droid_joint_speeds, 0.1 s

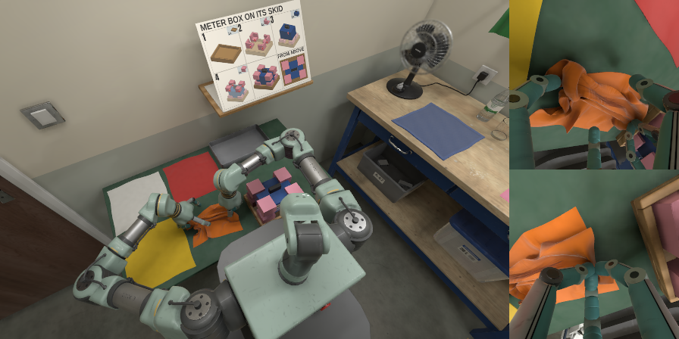R joints 88 14 -99 109 113 -97 -85, 409 -1 45, 0 0 -100, -86 -50 -1, 0, tips 0 -7 145, 8 4 145, -7 0 144. L joints 65 48 -73 112 -120 86 5, 449 140 40, 0 -42 -91, 87 -45 21, 99, tips 0 58 147, 50 -28 147, -50 -29 147. Torso joints 324. Base. Camera -52 143 993, 51 -29 -81, -49 -87 0

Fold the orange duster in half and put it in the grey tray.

[0.00, 0.00, 0.00, -0.01, 0.00, 0.00, -0.01, 0.82, 0.000, 0.000, 0.000, 0.000, 0.000, 0.000, 0.000, 0.000, 0.000, 0.03, -0.06, -0.01, -0.14, 0.03, 0.01, -0.08, 0.28, 0.000, 0.000, 0.000, 0.000, 0.000, 0.000, 0.000, 0.000, 0.000, 0.000, 0.000, 0.000, 0.00]
